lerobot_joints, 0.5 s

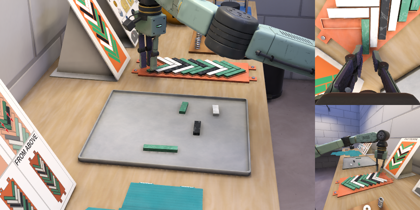R joints -21 109 88 76 72 96 -102, 780 -191 39, 0 1 -100, -70 71 1, 21. Torso joints 543. Base. Camera 563 1111 586, 13 -88 -46, -99 -15 1
{"j1.pos": -20.8, "j2.pos": 108.6, "j3.pos": 88.3, "j4.pos": 76.4, "j5.pos": 72.4, "j6.pos": 96.3, "j7.pos": -101.6, "grip.pos": 18, "t1.pos": 542.9, "forward.pos": 0.0, "left.pos": 0.0, "turn_left.pos": 0.0}

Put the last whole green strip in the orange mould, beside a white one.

{"j1.pos": -37.8, "j2.pos": 109.7, "j3.pos": 82.6, "j4.pos": 89.6, "j5.pos": 70.7, "j6.pos": 97.3, "j7.pos": -88.3, "grip.pos": 18, "t1.pos": 542.9, "forward.pos": 0.0, "left.pos": 0.0, "turn_left.pos": 0.0}
